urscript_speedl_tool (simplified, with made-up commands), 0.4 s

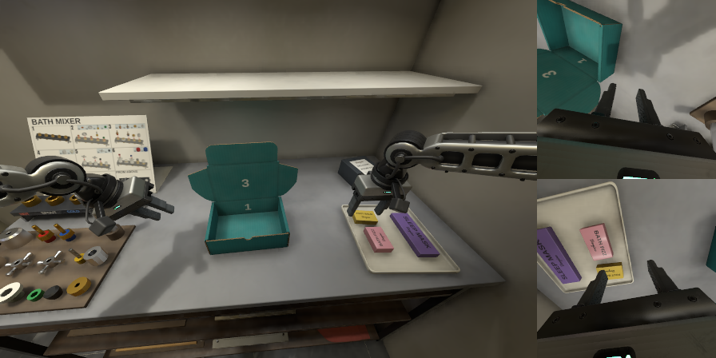R 271 381 342, -1 99 11, -100 0 -5, 70. L -280 360 317, 39 85 35, -88 45 -12, 36. Base. Head -8 38. Camera 1291, 0 62 79, 100 0 0

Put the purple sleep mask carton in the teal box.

right: speedl(in_tool([0.022, -0.222, 0.012, -0.01, 0.14, 0.05]), a=5)
right: rq_move(92)
left: speedl(in_tool([0.000, 0.000, 0.000, 0.00, 0.00, 0.00]), a=5)
left: rq_move(171)
set_base([0.000, 0.000, 0.000])
set_head([0.00, 0.00])
